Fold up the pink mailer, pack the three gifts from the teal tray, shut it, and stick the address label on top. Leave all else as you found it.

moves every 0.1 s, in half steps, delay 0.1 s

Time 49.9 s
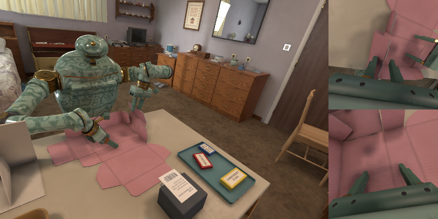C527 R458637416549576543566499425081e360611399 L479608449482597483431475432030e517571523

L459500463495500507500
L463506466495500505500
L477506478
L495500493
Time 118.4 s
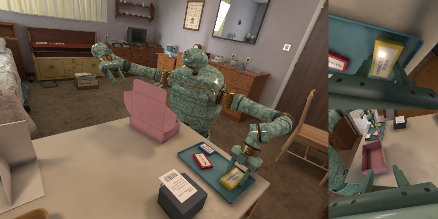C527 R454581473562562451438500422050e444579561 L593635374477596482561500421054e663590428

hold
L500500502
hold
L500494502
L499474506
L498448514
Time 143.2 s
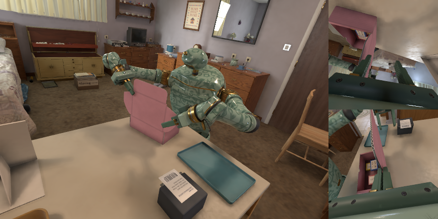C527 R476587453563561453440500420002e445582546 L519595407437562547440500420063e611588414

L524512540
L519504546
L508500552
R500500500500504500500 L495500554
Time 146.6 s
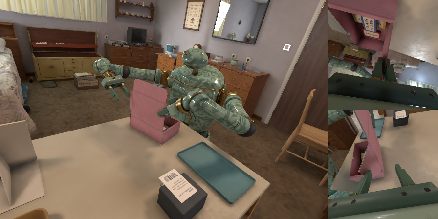C527 R463598460563561452439499421062e443587555 L510598430437562548439500421007e610594414

R552498482
R549498471
R546498469
R535498473
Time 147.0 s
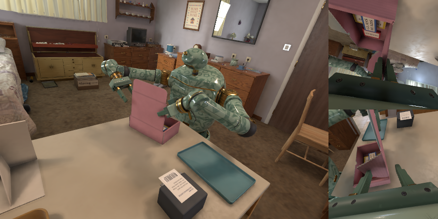C527 R473598457563561452440499420062e444588553 L510598430437561547440500420007e610595414

R522498479500500498460
R512498488500500498460
R505500495500502500460
hold
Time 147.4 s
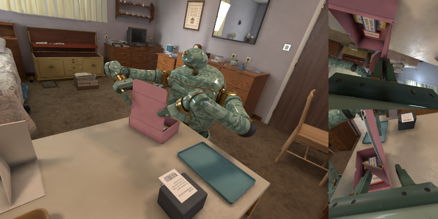C527 R478598452564561453440500420062e445588548 L510598430437561547440500420007e610595414

R502498500
hold
R502498500500500500460
R502498500500500500490
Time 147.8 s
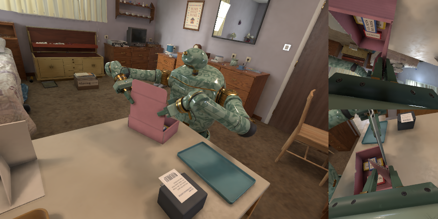C527 R479598452563561452439500420024e445588548 L510598430437561547440500420007e610595414

R502498500498500500495
R502498500498500500486
hold
R502500500500502500500
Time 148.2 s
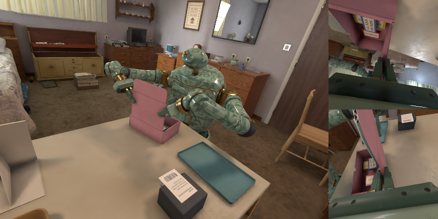C527 R479598452563561453440500420006e445588548 L510598430437562548439500421007e610594414

hold
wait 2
R503500505495502505506 L503498505495498503506
R509500509488502510500 L506500511488496510500
R512502516481502515500 L512500516481496515500
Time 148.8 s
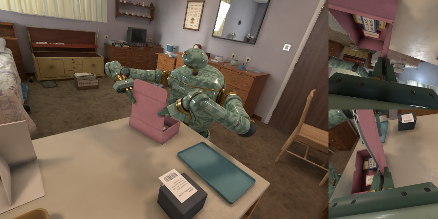C527 R479598452563561452441498420006e444588548 L511598430437562547439498421007e610595414

R515504519477502519500 L513502520477498517500
R517506521475502518500 L515504521475500518506
R515506519474500520506 L515504521474500520500
R515508519474500520500 L513506518474500520500
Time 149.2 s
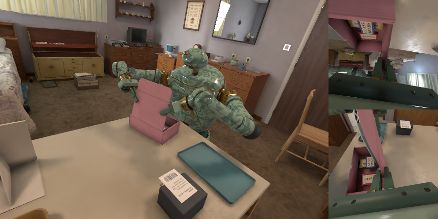C527 R482599456555560441442477422007e443590557 L513598434429560536442477422008e618597414

R515510519475502518500 L513508518475500518500
R512508516481502515500 L512506516481500515500
R509506509486500510500 L508504513488500510537
R505504505 L510504512493500505500
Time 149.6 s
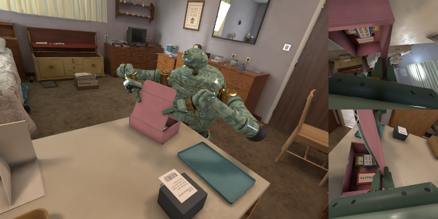C527 R484600460547555431446456428007e443593565 L516600438421555525446456428008e625600414

L518504511498500502532
L529496509
L538486506
L549470498
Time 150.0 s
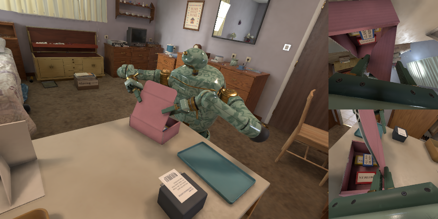C527 R485601460546554430447453429007e443593566 L520600440419554524447453429070e629600415

L558456491
L561448488499498494500
L555446485498498488497
L534442475496496477500
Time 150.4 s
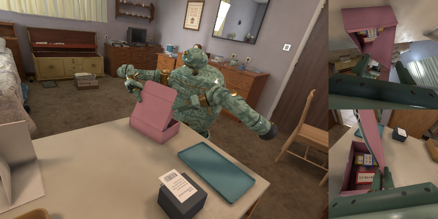C527 R485601460546554430447453429007e443593566 L531592438420556523447453429070e638596417

L512438465495492469500
L488440460493490466500
L471444457493490466500
L456448469494490465500
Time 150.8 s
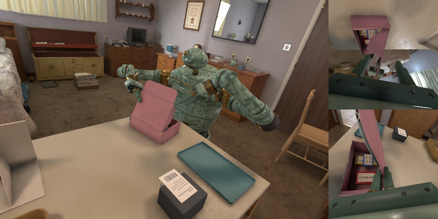C527 R485601460546554430447453429007e443593566 L535580431431571517442462428067e632583415

L447452487494490465500
L443466517491490466500
L441480539491490466497
L439492551491490466497
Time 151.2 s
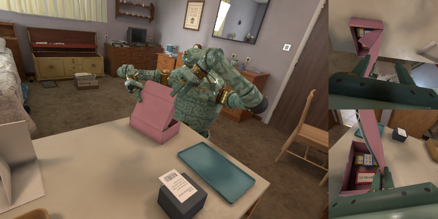C527 R485601460546554430447453429007e443593566 L524571429451586510439474425067e611564419

L439500553491490466500
L439504553493490466500
L447508554493490468500
L478516547495494481500
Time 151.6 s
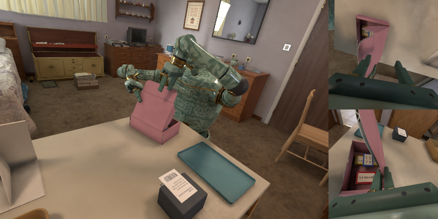C527 R485601460546554430447453429007e443593566 L511571440475597503440486422064e589550431

L510526538
L525532530
L524536528
L519544523
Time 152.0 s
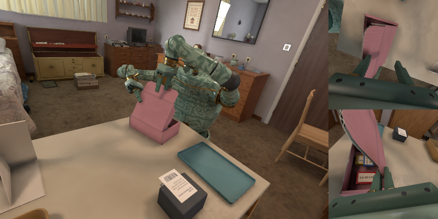C527 R485601460546554430448453429007e443593566 L510576448483599500441490420064e585550434

R498494500500502498506 L512552516
R498494500500502498506 L503554505
L499554496500502500497
L497544495
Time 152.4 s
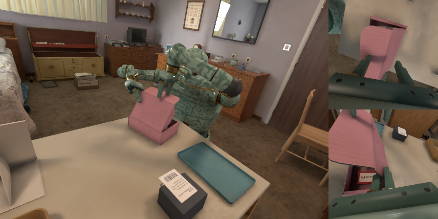C527 R485601460546555430447453429008e443593566 L513585452483599501441490420064e587555429

L498534498500500500497
L500528498
L500526500500500500497
L500518500
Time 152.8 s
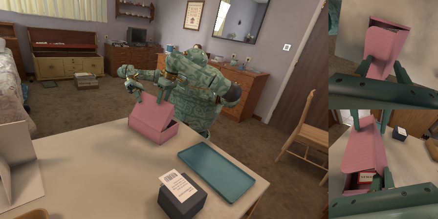C527 R485601460546555430448453429008e443593566 L513592451484599501440491420059e587560427

L500508500500500502497
hold
L500502498500500500497
hold
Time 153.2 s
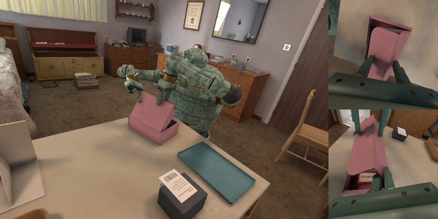C527 R485601460546554430447453429008e443593566 L513594452484599502441491420053e587561426

L500504500500500500497
R502498502500500500538
R505500509 L502504500500500500497
R507502519500500498540 L502502500500500500497
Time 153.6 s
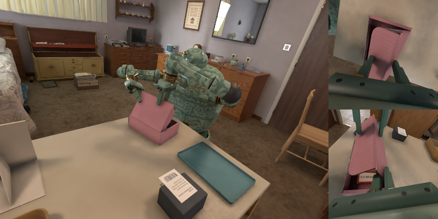C527 R485601460546554430448453429019e443593566 L512594451484599501441491420050e586561427

R505498529500500498525 L500502500500500500497
R498488540500500500510
R487472555 L500500500500500500497
R475460565
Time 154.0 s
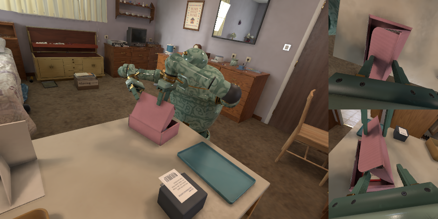C527 R485600466546554430447453429069e443593572 L513594451484599501441491420048e586561427

R467454564507506497500 L502500500
R461456551514516490500 L502502500500502502497
R452470507528532480500e500474498 L507506497495506505500
R446486461539544474497 L509512495488508510500
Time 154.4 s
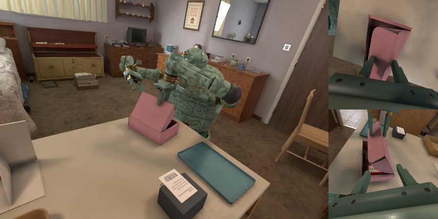C527 R478591479543556429441458431069e445590584 L513594451484599501440491420046e587561426

R446498433543550471500 L512520502484506514500
R452506423544552469500 L514524512479502517497
R466514420544554469500 L516526517479500517500
R485520419543554471500 L516526517479500517500
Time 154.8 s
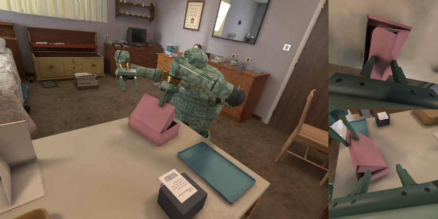C527 R467590467533568435414493449066e443584569 L515598452474596490439476425043e591563424

R511528421545552471500 L514526514479500517500
R530534426545552471497 L512524514481500515500
R542540430545554471500 L509522509484500512500
R545544434543554471500 L507518507489500508500
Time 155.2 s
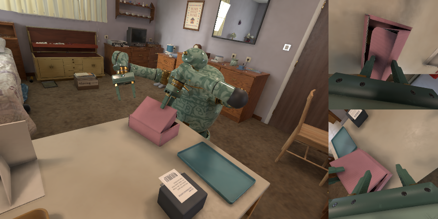C527 R468596451527581448404525488066e446578547 L518603455462589476443457430043e593564422

R547554447543552471500 L505510505493500505500
R547566457543552471497
R546570469541548474497
R544572477534540477497
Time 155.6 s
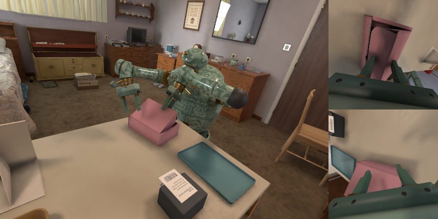C527 R477608439529589465416541536063e453578529 L518606456458586471445451432043e593564422

R545574485521524485500
R546568493
R540552502
R529534509
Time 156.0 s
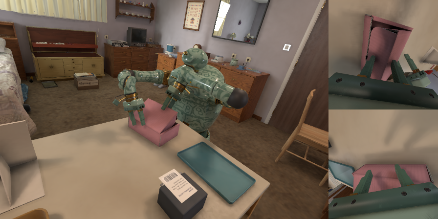C527 R487623436533591474430542558060e456585521 L519606456459586471445451432043e593564422

R519518509500500500500
hold
hold
hold
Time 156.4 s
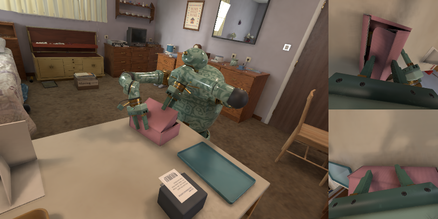C527 R491628436532591472431542558060e456589522 L519606457459587471445451432042e593564422

hold
R500498500500500500500 L502498500500500500500
hold
L500500500
R502498502
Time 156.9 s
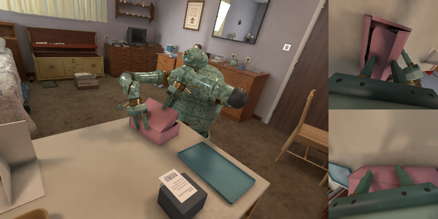C527 R491628436532591472431542559060e456589522 L519605457459587471445452432042e593564422

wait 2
R501498504500496500500 L496502499
R503498505 L492504499497502504500
R503498505500496500500
hold
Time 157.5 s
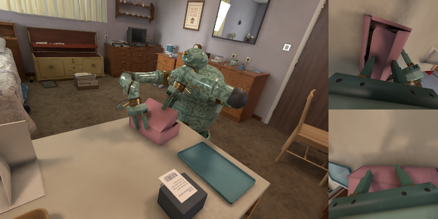C527 R491628436532591472431542558060e456589522 L519606457459586471445451433042e593564422

hold
L499504496498502502500
L497506493497502504500
L497506493497504504500
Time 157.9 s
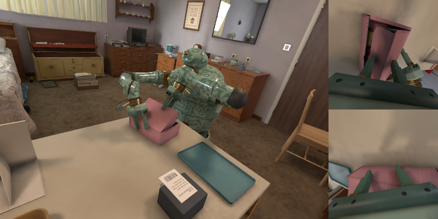C527 R491628436532591472430542558060e456589522 L518606456458586471444450433042e593565422

L497506493495504503500
L497510495493502505500
L498512498493500507497
R505498505502496498500 L498512498491500509500
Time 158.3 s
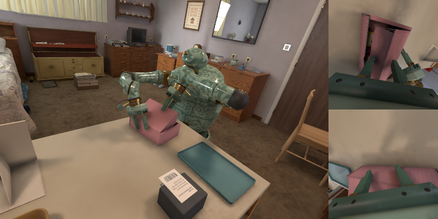C527 R490628436532591472430542558060e456589522 L518608456456585470444448435043e594565422

L498512498491502509500
L498514500493502507500
L500516500
L500514502505500497500
